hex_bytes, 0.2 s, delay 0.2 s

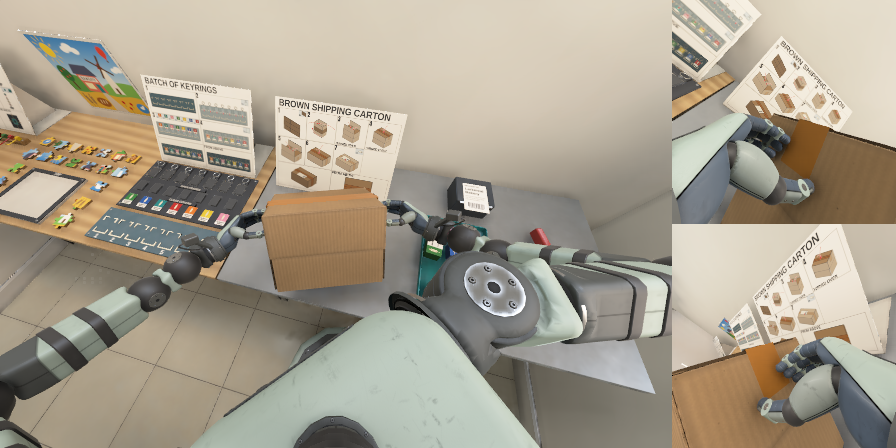R 115 477 321, -99 0 -12, -12 22 97, 37, tips 12 15 104, 17 63 105, 3 66 104, -10 70 102. L -175 479 296, 99 1 14, 13 -21 -97, 49, tips 13 -9 104, 18 -70 105, 3 -72 105, -10 -71 102. Base. Head -32 58. Camera 663, 0 85 52, 100 0 0

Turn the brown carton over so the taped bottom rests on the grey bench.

7968038088237DEB455A58027D280080080080080080080080080080078380F7F58348054B469580080080080080C7FF800800800800800800800800800800800
